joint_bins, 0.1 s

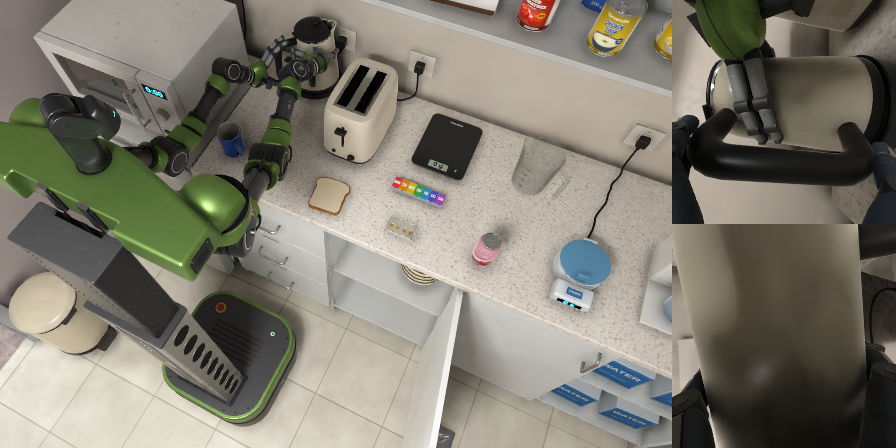R joints -17 52 43 -49 -39 -51, 928 19 1142, 78 46 -42, -48 87 6, 126, tips 0 -79 143, 12 77 144, -12 78 143. L joints -3 33 74 21 -65 -27, 849 87 1130, 88 -48 -8, -8 2 -100, 126, tips 0 96 132, 12 -91 135, -12 -93 134. Torso joints 710. Camera -250 -678 2430, 41 22 -88, 45 -89 -1

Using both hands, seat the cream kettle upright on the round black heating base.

128 131 121 125 130 132 252 128 128 128 128 128 128 128 128 128 129 129 127 129 128 127 255 128 128 128 128 128 128 128 128 128 128
